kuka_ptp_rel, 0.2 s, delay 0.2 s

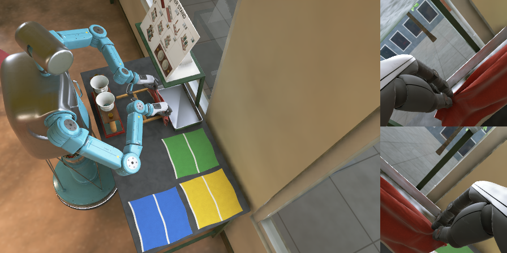R joints 50 32 -66 113 4 -80 69, 530 -116 135, 30 0 -95, 95 0 30, 0, tips 13 42 124, 21 51 125, 4 54 124. L joints 71 28 -92 110 11 -82 90, 522 68 132, 30 0 -96, -96 1 -30, 0, tips 14 -52 123, 22 -62 125, 4 -62 125. Torso joints 357. Base. Camera 192 -907 1500, 28 42 -86, 92 -39 10

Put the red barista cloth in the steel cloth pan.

R: PTP_REL {A1 -0.02, A2 -0.91, A3 -0.10, A4 -3.57, A5 -1.15, A6 3.50, A7 -0.01}
L: PTP_REL {A1 -0.79, A2 -0.33, A3 -0.10, A4 -3.21, A5 -2.13, A6 3.00, A7 0.45}
